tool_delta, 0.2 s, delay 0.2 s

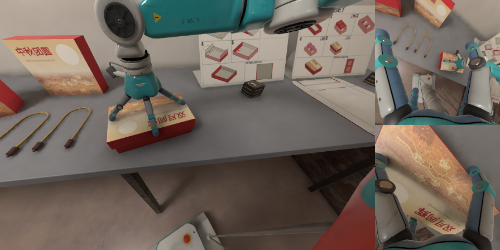R -107 238 277, -1 100 2, 94 0 35, 126, tips 0 -97 106, 74 0 121, 0 99 106, -76 0 120. L -329 -86 109, 3 80 60, 13 -59 79, 126, tips 0 72 123, 96 0 108, 0 -73 123, -95 0 110. Base. Head -29 46. Camera 293, 0 72 70, 100 0 0

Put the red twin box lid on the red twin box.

R500500507500500500500t500499499i488500503m500500500r507500503 L500500500t500501500i500500500m500500500r498500498 E501499
